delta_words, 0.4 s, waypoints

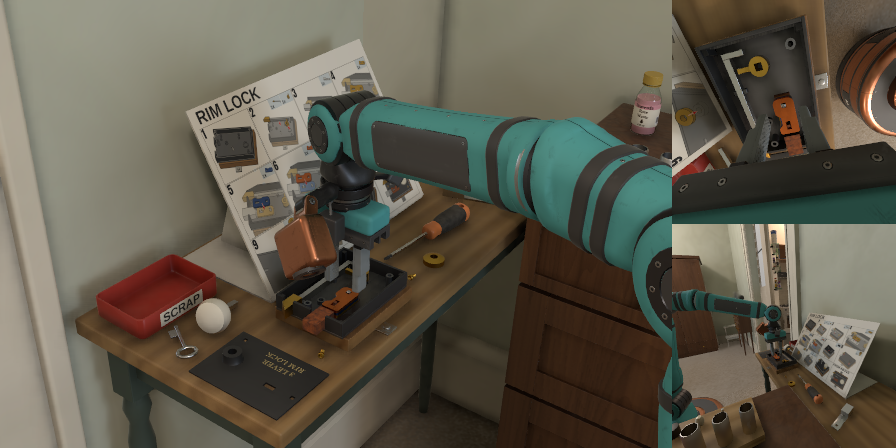R 18 652 988, 0 100 0, 80 0 -61, 37. Base. Camera 725, 0 50 87, 100 -1 0

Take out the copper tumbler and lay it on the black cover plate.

R right 1 down 22 B500500500
